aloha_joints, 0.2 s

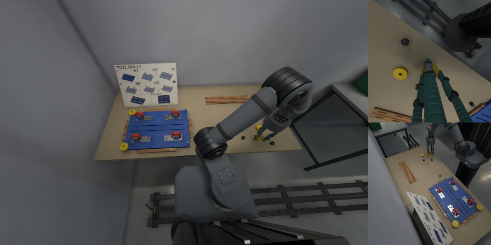R joints -19 90 36 99 -13 52 19, 333 -320 66, 1 0 -100, -97 25 -1, 46. Torso joints 733. Base. Camera 11 163 736, 56 -4 -83, -6 -100 0
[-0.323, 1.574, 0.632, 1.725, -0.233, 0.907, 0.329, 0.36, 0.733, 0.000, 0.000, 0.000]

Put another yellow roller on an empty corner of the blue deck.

[-0.418, 1.628, 0.519, 1.838, -0.245, 0.918, 0.315, 0.33, 0.735, 0.000, 0.000, 0.000]
